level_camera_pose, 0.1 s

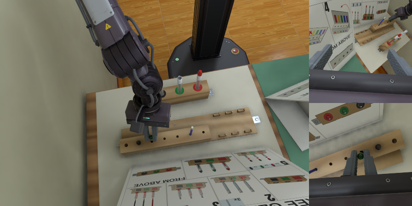R -74 604 165, -5 93 -37, -99 0 13, 12. L 434 427 381, -61 51 -61, -79 -33 52, 110. Base. Camera 1426, -10 91 41, 99 11 0
R481651291495593463401500513012 L608607345439551439421467552110 B500500500

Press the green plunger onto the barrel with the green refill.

R485643298497593463400500509000
